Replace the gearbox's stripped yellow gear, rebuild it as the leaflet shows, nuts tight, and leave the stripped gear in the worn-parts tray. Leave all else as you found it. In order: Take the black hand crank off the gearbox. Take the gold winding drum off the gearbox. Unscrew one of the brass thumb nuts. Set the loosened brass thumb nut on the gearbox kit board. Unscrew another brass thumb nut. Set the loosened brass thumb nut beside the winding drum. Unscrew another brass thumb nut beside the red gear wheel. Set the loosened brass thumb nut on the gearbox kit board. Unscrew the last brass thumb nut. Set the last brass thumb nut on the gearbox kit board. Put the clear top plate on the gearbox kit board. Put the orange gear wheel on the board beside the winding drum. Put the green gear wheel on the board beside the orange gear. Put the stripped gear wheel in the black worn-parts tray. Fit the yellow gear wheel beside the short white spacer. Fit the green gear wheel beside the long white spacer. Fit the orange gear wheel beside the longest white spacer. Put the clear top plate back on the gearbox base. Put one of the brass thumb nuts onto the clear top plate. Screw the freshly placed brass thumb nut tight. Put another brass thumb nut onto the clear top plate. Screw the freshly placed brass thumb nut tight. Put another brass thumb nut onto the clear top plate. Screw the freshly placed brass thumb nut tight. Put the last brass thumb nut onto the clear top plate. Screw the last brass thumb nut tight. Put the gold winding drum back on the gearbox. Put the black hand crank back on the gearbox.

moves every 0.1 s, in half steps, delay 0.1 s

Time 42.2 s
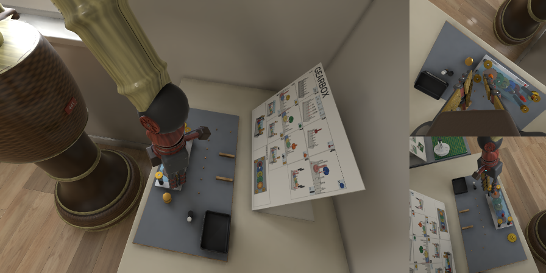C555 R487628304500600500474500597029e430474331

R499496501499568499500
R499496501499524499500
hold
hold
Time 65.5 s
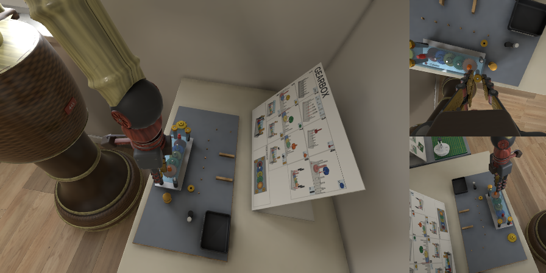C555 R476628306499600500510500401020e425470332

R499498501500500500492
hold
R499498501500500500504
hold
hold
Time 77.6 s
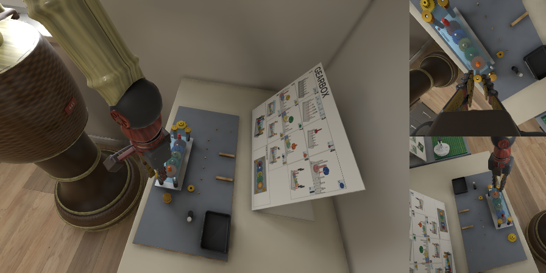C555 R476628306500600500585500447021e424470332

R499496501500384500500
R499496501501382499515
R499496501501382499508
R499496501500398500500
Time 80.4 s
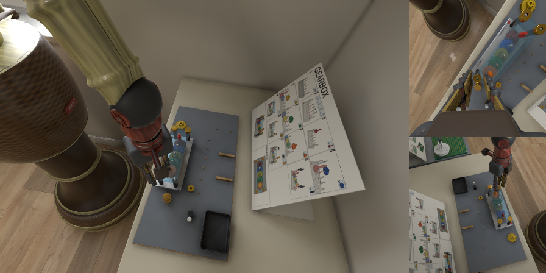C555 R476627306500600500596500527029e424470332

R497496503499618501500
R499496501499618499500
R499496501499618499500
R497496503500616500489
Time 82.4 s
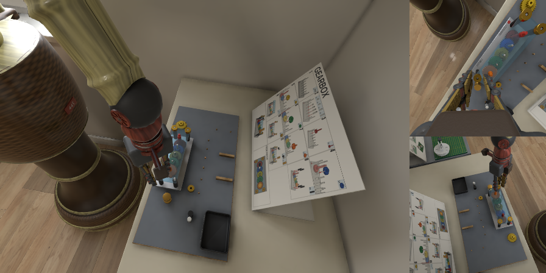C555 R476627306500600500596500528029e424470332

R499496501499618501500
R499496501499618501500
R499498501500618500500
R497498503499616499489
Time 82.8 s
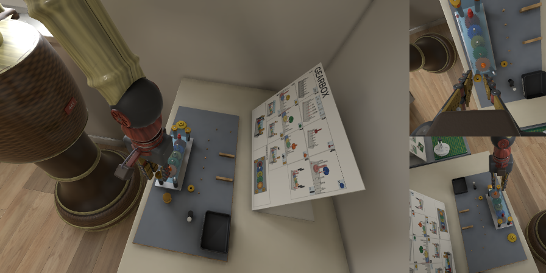C555 R476627306500600500582500442029e424470332

R497496503499616501500
R499496501499610501500
R499496501500568500500
R499496501500524500500
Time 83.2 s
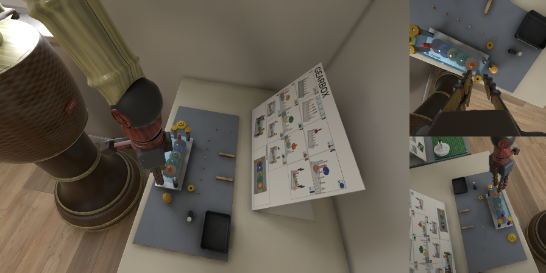C555 R476627306499600500514500401028e424470332

hold
hold
hold
R497496503499500499496
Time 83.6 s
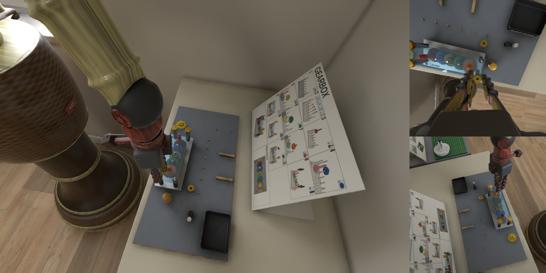C555 R476627306499600500510500400021e424470332

hold
hold
R499496501501450501500
R499496501501400501500
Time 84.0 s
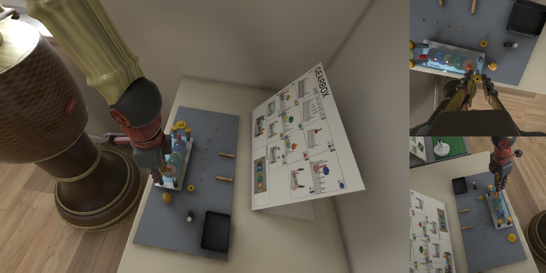C555 R476627306500600499514499401020e424470332

R499496501501384499500
R497496503501384499500
R499496501500382500500
R499496501500382500500
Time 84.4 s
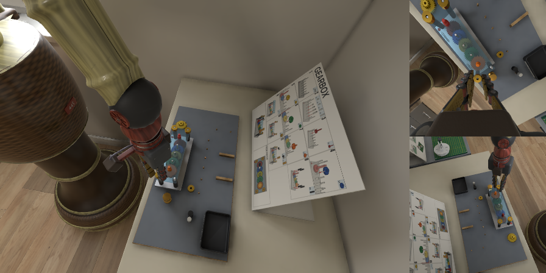C555 R476627306500600500585500447020e424470332

R499496501500384500500
R499496501500384500514
R499496501501382499508
R499496501501398499500
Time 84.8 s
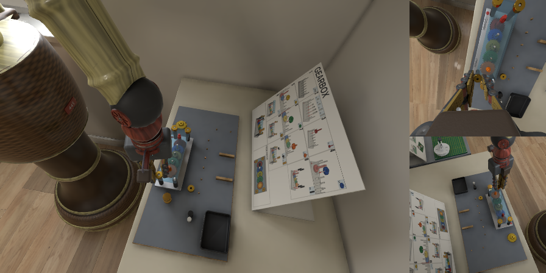C555 R476627306500600500595500532020e424470332

R499496501500480500500
R499498501499568501500
R499498501497610500500
R497496503499618499500
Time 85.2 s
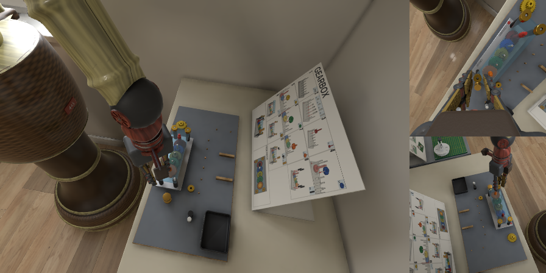C555 R476627306499600500596501528028e424470332

R497496503500618500500
R497496503500618500500
R499496501499618501500
R499496501499618501489
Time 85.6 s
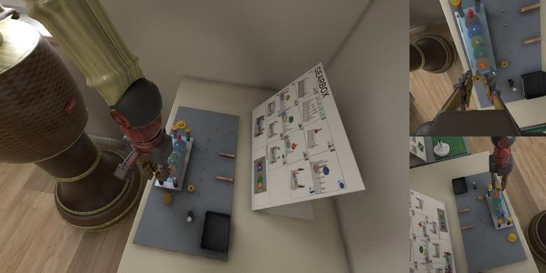C555 R476627306500600500582500442028e424470332

R499498501500616500500
R499498501499600499500
R499496501500520500500
R497496503500432500500
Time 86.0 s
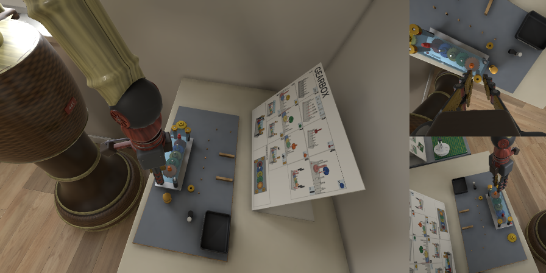C555 R476627306500600500521500402022e424470332

R497496503500390500500
R497496503500382500500
R499496501500382500496
R499496501500382500500
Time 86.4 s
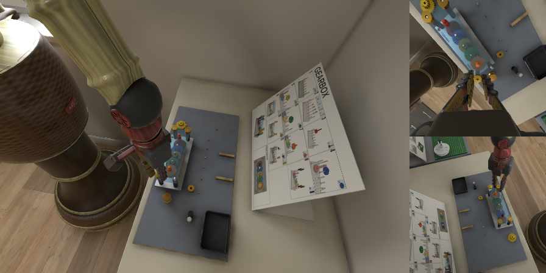C555 R476627306500600500585500447021e424470332

R497496500500382500500
R497496500500382500514
R497496500500384500508
R499496501500400500500
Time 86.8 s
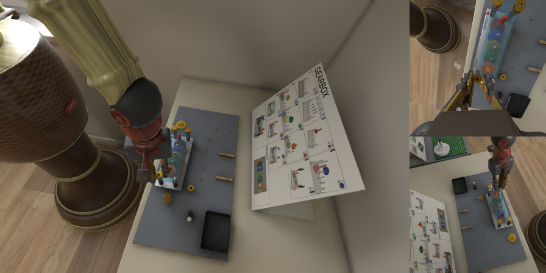C555 R476627306500600500595500532021e424470332

R499496501500480500500
R499496501500568500500
R499496501500610500500
R499496501500618500500
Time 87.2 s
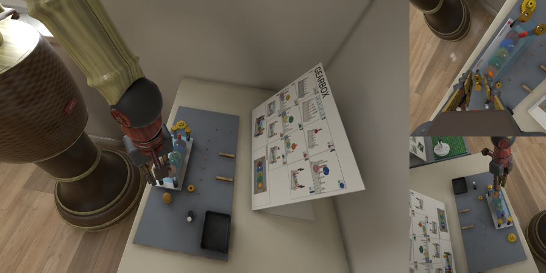C555 R476627306500600500596500527029e424470332

R499496501497618500500
R499496501497618500500
R497498503500618500500
R497498503500616500489
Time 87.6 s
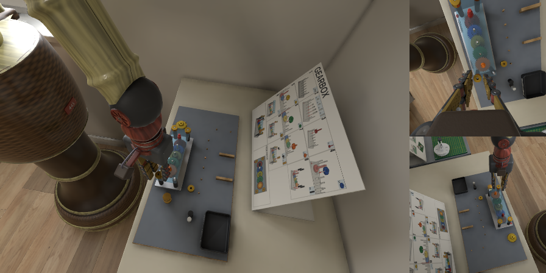C555 R476627306500600500582500442029e424470332

R499496501500616500500
R499496501500602500500
R499496501500520500500
R499496501500430500500
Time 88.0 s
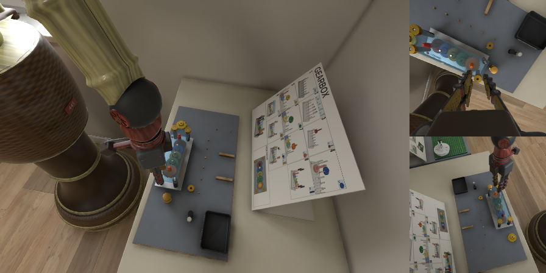C555 R476627306500600500521500402028e424470332

R499496501500390500500
R497498503500382500500
R497496503500382500500
R499496501500384500496
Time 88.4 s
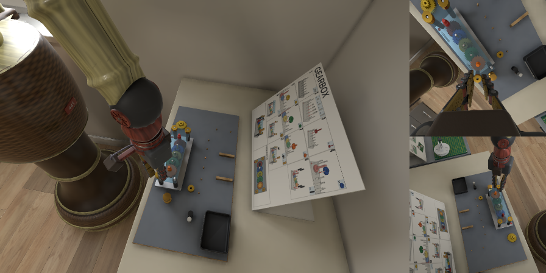C555 R476627306500600500585500447021e424470332

R499496501501384499500
R497496500501382499514
R497496500500382500508
R499498501500398500500
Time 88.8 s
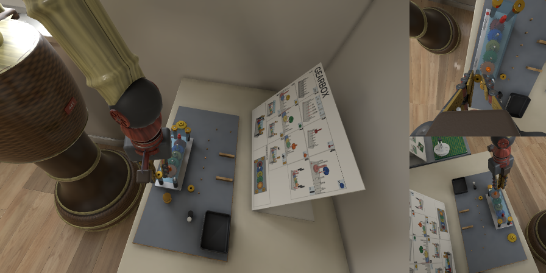C555 R476627306500600500595500532021e424470332

R499498501499482499500
R499496501499570499500
R497496503500612500500
R497496503500620500500
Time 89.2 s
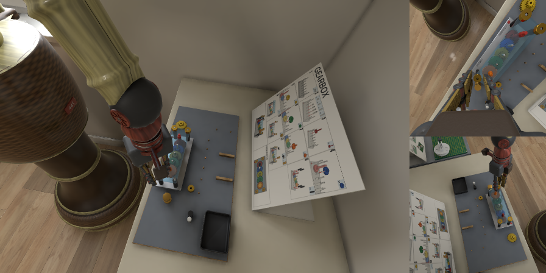C555 R476627306500600500596500527029e424470332

R499496501499618501500
R499496501499618501489
R499496501500618500500
R499496501500602500500
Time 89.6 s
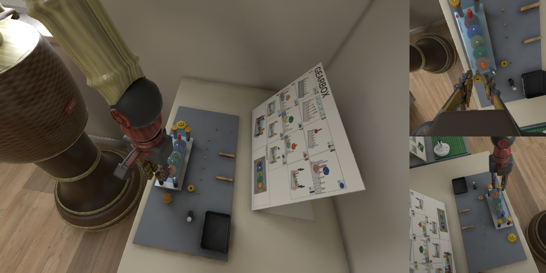C555 R476627306500600500581500441022e424470332

R499496501500520500500
R499498501500430500492
R499496501500388500500
R499496501499380499500
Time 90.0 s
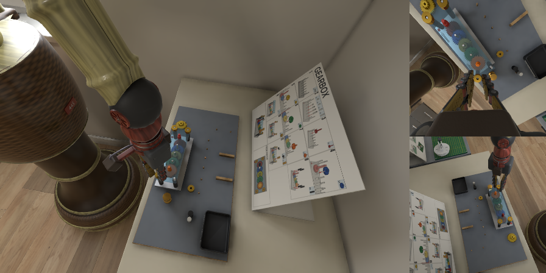C555 R476627306499600500584501445021e424470332

R497496500500380497500
R499496501501380499500
R499496501500380500500
R500496500500388500500
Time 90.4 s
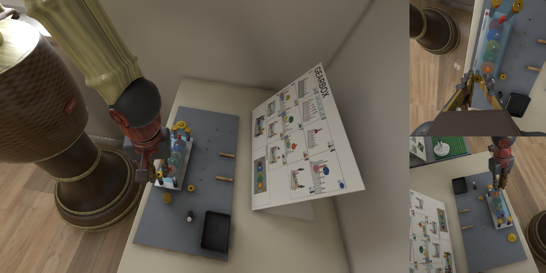C555 R475627306500600500595500531021e424470332

R499496501500430500500
hold
R500496500500494500500
hold
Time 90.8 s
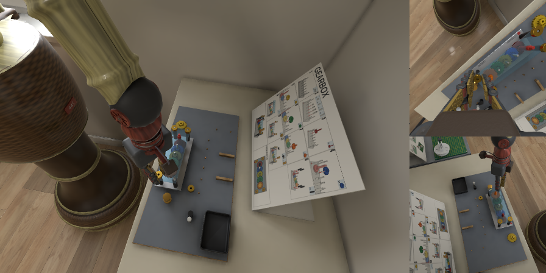C555 R475627306499600500574500567020e424470332

hold
R500494500499500499500
R500492500
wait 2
R500494500
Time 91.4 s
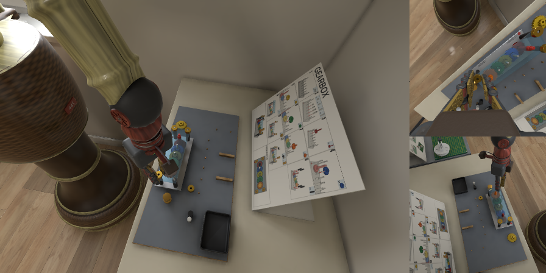C555 R475627306500600500573500568020e424470332

hold
R500498500
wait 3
R499498501499500499515
R499498501499500499508
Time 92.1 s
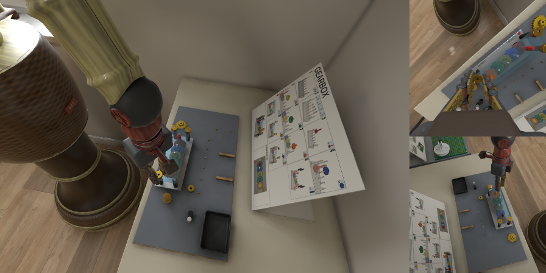C555 R475627306499600500573500568020e424470332

hold
hold
hold
hold
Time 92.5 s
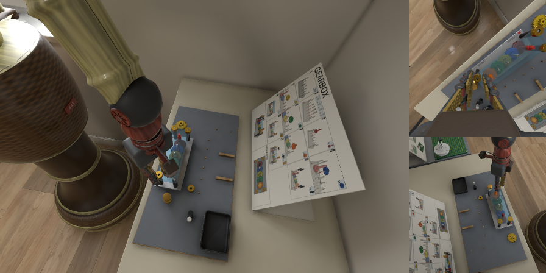C555 R476627306500600500573500568029e424470332

R497496503500526500500
R499496501500574500500
R499496501500606500500
R499498501500616500500
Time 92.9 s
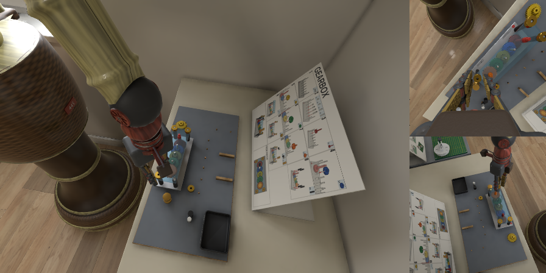C555 R476627306500600500593500537028e424470332

R497496503500618500500
R497496503499618501500
R499496501499618501500
R499498501500616500500
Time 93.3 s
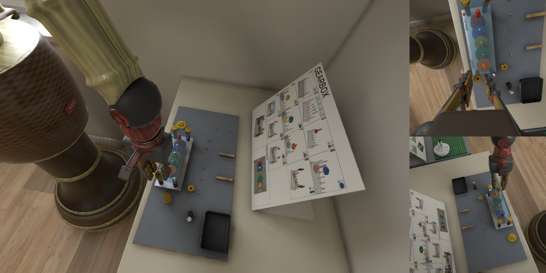C555 R476627306500600500588500452028e424470332

R499498501500616500489
R499496501499618501500
R499496501499564501500
R497496503500470500500
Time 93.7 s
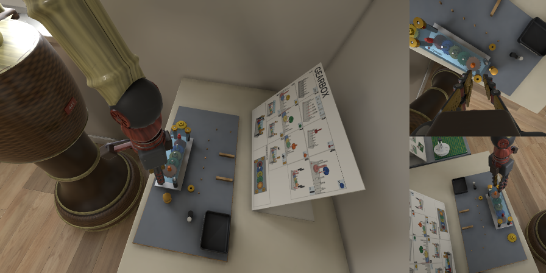C555 R476627306499600500523500403028e424470332

R497496503501406499500
R499496501501386499500
R499496501499382499500
R499496501499382499496
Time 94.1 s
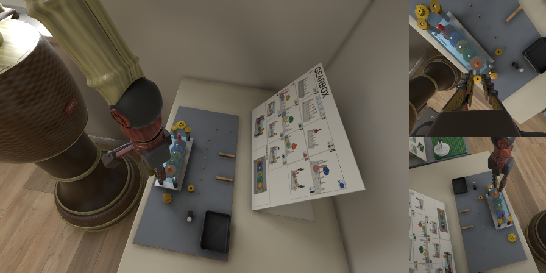C555 R476627306500600500578500438021e424470332

R499496501500382500500
R499496501501382501500
R499496501501382499514
R499496501501384499508
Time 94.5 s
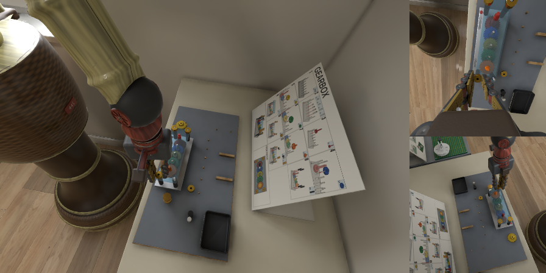C555 R476627306499600500598501522021e424470332

hold
R499496501500530500500
R497498503499598499500
R499498501497618500500
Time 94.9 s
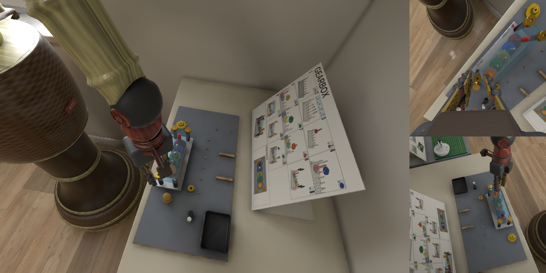C555 R476627306500600500593500537034e424470332

R497496503499618501486
R499496501500618500500
R499496501500566500500
R499496501500470500500
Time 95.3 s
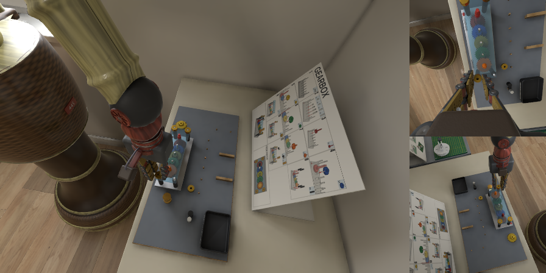C555 R476627306500600500589500455021e424470332

R499498501500404500492
R499498501501384499500
R499496501501380499500
R499496501500380500500
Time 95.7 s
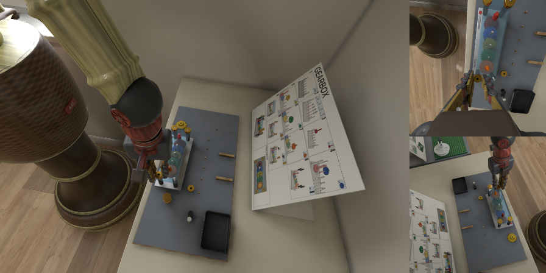C555 R476627306500600500598500521020e424470332

R499496501499408499500
R499496501499456499500
R499496501500490500504
hold
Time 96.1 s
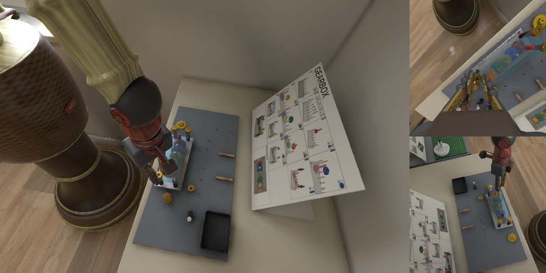C555 R475627306500600500573500568020e424470332

hold
hold
hold
hold
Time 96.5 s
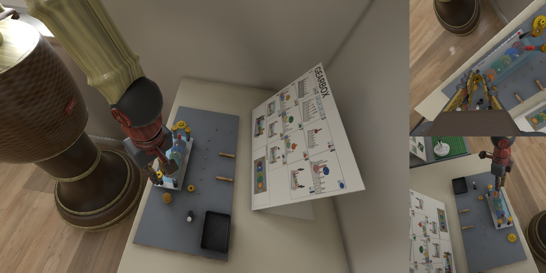C555 R476627306499600500574501568020e424470332

hold
R499494501
R499492501
hold
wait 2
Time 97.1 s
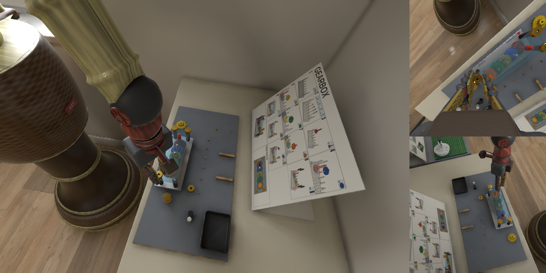C555 R476626306499600500574501567020e424470332

R499488501
R499478501
R499466501
R497460500500504500500
R495468497500528500500
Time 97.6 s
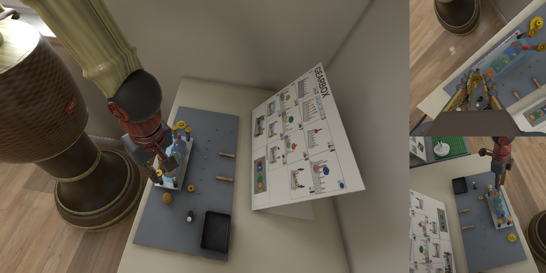C555 R476622306500600500574500567020e421466333

R495480491500556500500
R494492481500582500500
R492498473500598500500
R488510465500606500500
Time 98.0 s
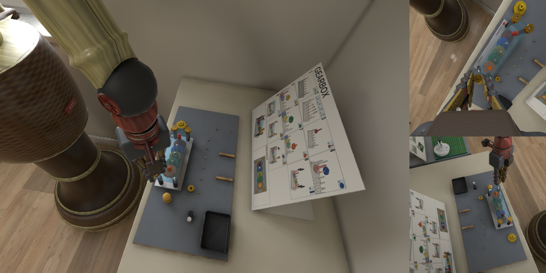C555 R475618303500600500597500525020e420465331

R485522462499608501500
R486538467499608501500
R490550474497602500500
R494562484497578500500
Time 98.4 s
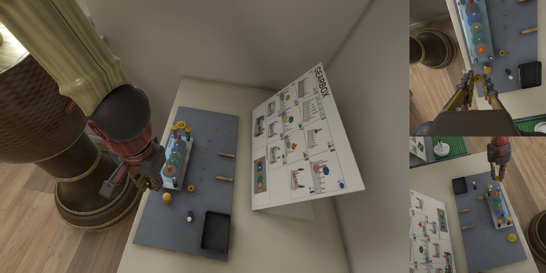C555 R472625295499600501585501447020e422471325

R496566493497550500500
R496560498499524499500
R499548501
R497532503
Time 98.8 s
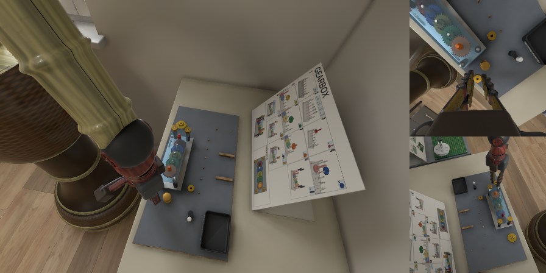C555 R472640292499600500564500423020e426481321

R497518503
R497506503
hold
hold
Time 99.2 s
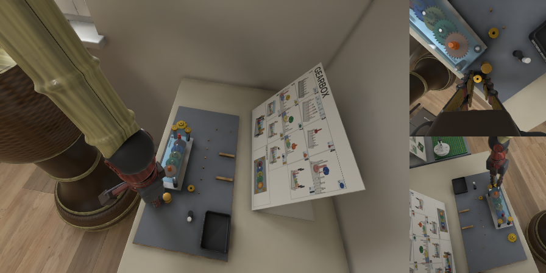C555 R472644293500600500564500423020e427484321

R499498501500500500514
R499498501500500500508
hold
hold
hold
